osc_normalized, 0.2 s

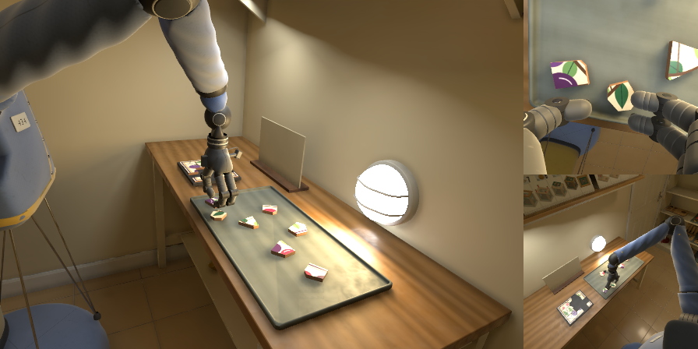R 658 -152 55, 0 1 -100, 29 -96 -1, 44, tips 0 -34 159, 15 32 160, -15 32 160. Base. Camera 471 -1062 519, 32 87 -37, 95 -31 7

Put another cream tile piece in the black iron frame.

[0.005, -0.051, -0.057, 0.001, 0.003, 0.050, 0.43, 0.000, 0.000, 0.000, 0.000, 0.000, 0.000, 0.000, 0.000, 0.000, 0.000, 0.000, 0.000]
